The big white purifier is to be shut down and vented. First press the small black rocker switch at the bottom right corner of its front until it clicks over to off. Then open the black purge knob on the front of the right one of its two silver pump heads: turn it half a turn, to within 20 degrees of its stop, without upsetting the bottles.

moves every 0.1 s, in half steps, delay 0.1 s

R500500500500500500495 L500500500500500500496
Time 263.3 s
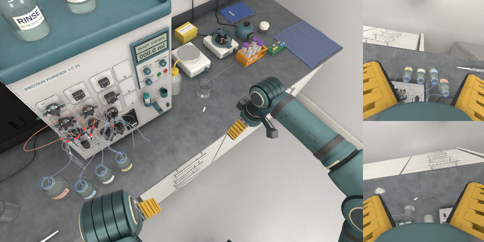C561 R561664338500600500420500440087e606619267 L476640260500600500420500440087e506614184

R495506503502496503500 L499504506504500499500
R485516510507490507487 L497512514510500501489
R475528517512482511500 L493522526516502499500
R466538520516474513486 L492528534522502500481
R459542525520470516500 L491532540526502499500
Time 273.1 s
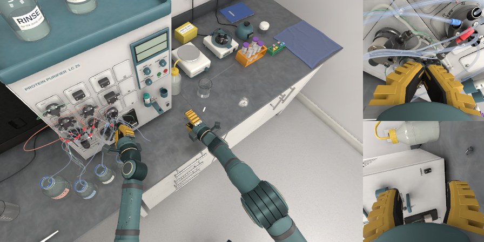C561 R517717373442522578513598482062e560651274 L448698349461523589553427542000e474690221

L498502501541474403500
L498502501535478419500
L498502501527484439500
L497502502513490465500
hold
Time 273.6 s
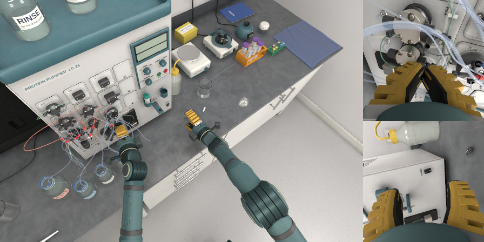C561 R517717373442522578513598482062e560651274 L448698349461523589484403518000e476703222

L497502502501500497500
hold
hold
L498500501500500500500
hold
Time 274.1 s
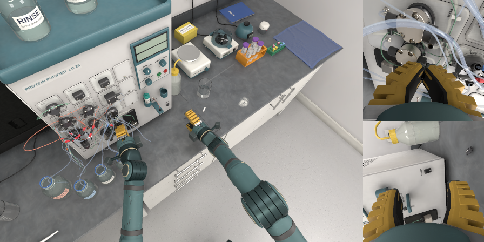C561 R517717373442522578513598482062e560651274 L448698349461523589481403517000e477703223

hold
hold
L500500500500500500500
hold
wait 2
L500500500500500500510
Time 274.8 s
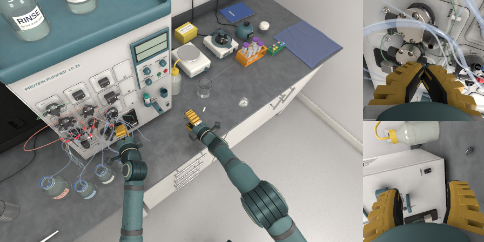C561 R517717374442522578513598482062e560651274 L448698349461523589481403516000e477704223

L500500500500500500506
hold
hold
hold
hold
hold
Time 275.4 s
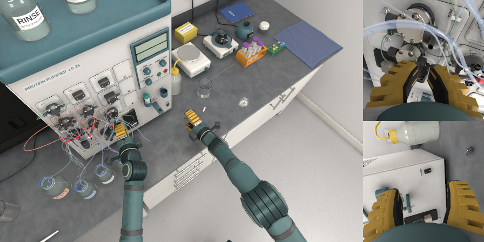C561 R517717374442522578513598482062e560651274 L448698349461523589481403516014e477704223

L502500499494502506500
L502502496489504517500
L507502488489506524500
L513502479489506527500
L520504472491506518500
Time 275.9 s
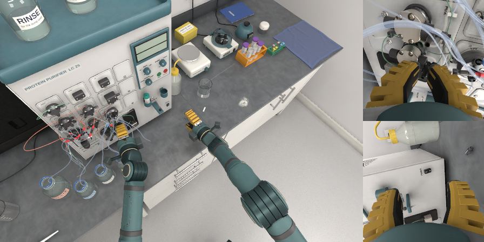C561 R517717374442522578513598482062e560651274 L448699347461523589491403522014e475702221

L527504465496504508508
L532502457
L536496452500500500526
L534488453
L533482456
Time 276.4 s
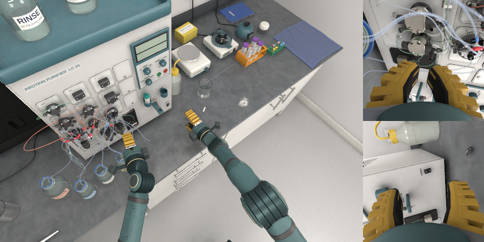C561 R517717374442522578513598482062e560651274 L456699338461524589500403526023e468706212

L524480467
L518482476
L511488488
hold
hold
